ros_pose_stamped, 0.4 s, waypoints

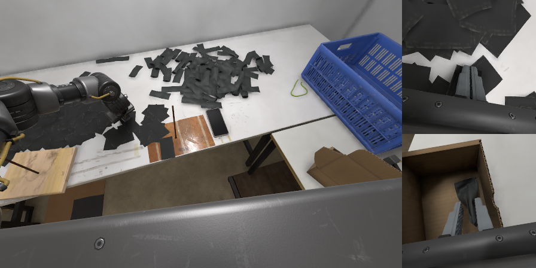R 243 -606 42, 55 23 -80, 54 -83 14, 22. L 644 316 18, 38 28 -88, 63 -77 3, 1. Base. Camera 116 -9 665, 51 -6 -86, -12 -99 0
right_pose: {position: {x: 0.2430, y: -0.6059, z: 0.0422}, orientation: {x: -0.903, y: -0.292, z: -0.314, w: 0.025}}
right_gripper: {position: 0.0222}
left_pose: {position: {x: 0.6442, y: 0.3162, z: 0.0176}, orientation: {x: -0.912, y: -0.330, z: -0.234, w: 0.069}}
left_gripper: {position: 0.0013}
base: {forward: 0.0000, left: 0.0000, turn_left: 0.000}

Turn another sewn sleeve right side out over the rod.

right_pose: {position: {x: 0.2446, y: -0.5973, z: 0.1119}, orientation: {x: -0.921, y: -0.277, z: -0.266, w: 0.072}}
left_pose: {position: {x: 0.6384, y: 0.3066, z: 0.0691}, orientation: {x: -0.922, y: -0.288, z: -0.256, w: 0.037}}
left_gripper: {position: 0.0000}
